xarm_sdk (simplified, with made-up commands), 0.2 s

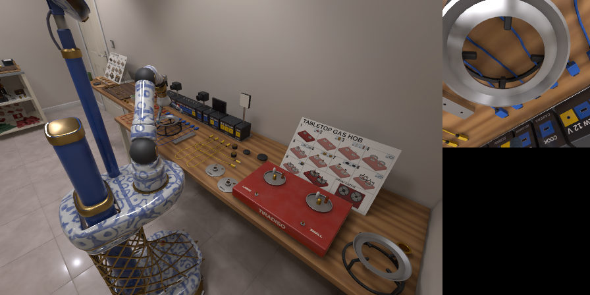R 389 503 107, 14 8 -99, 85 50 16, 142, tips 0 -105 130, 90 52 133, -89 51 134. Base. Camera -128 -762 731, 51 66 -56, 79 -61 1
arm.set_servo_cartesian([388.5, 502.9, 107.0, 170.7, 0.1, 120.3])
arm.set_gripper_position(850)
arm.move_thumb(0.0, -105.4, 130.0)
arm.move_index(90.1, 52.3, 132.9)
arm.move_middle(-88.5, 50.8, 134.2)
base.move(0.0, 0.0, 0.0)

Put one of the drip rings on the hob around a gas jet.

arm.set_servo_cartesian([389.3, 503.9, 92.6, 170.6, 0.1, 120.3])
arm.move_thumb(0.0, -105.0, 131.2)
arm.move_index(90.7, 52.9, 131.5)
arm.move_middle(-90.7, 52.8, 131.9)
